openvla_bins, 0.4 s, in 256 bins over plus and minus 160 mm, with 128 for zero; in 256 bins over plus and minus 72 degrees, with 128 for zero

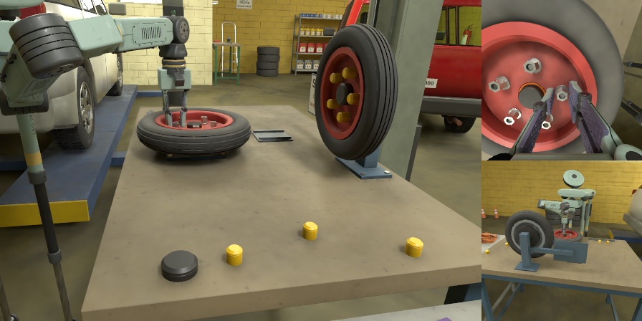R -186 -113 1013, -3 93 36, -94 10 -33, 25. Base. Camera 357, 3 -93 -35

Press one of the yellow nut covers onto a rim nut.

128 107 124 128 123 126 54 128 128 128
